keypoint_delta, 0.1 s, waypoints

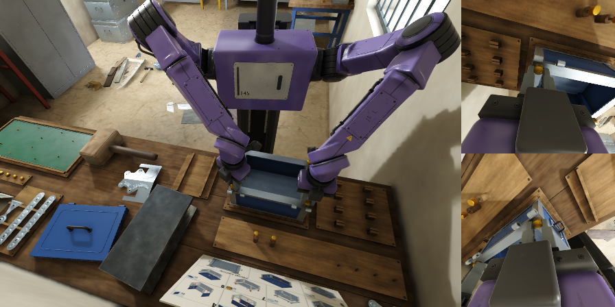R -16 628 370, 0 100 0, -73 0 68, 19. L 212 627 308, 0 100 0, -97 0 23, 18. Base. Camera 765, -3 78 62, 100 4 0

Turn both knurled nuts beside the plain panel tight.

R500500499483499509519500491 L502500499520501500480501498
